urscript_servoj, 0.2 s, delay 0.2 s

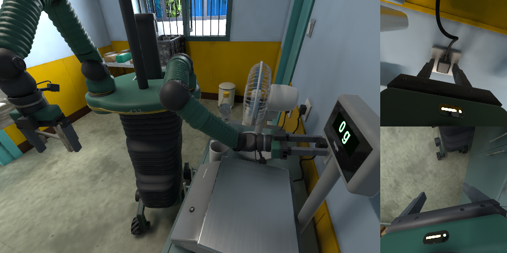R joints -3 15 0 113 0 52 2, 445 -179 230, 0 0 -100, 0 100 0, 110. L joints -4 85 -45 111 61 -64 30, 413 663 189, 31 93 17, -95 31 1, 54. Torso joints 665. Base. Camera 849 273 583, -82 -5 -57, -3 100 -5
servoj([-0.0463, 0.2664, -0.0020, 1.9652, 0.0013, 0.9091, 0.0435]) # right
rq_move(0) # right
servoj([-0.0672, 1.4868, -0.7822, 1.9299, 1.0596, -1.1207, 0.5187]) # left
rq_move(130) # left
set_torso([0.665])
set_base([0.000, 0.000, 0.0000])

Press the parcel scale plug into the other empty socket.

servoj([-0.0463, 0.2672, -0.0021, 1.9658, 0.0012, 0.9082, 0.0435]) # right
servoj([-0.1817, 1.3365, -0.8340, 2.0586, 1.0677, -1.0200, 0.3151]) # left
set_base([0.000, 0.000, 0.0001])
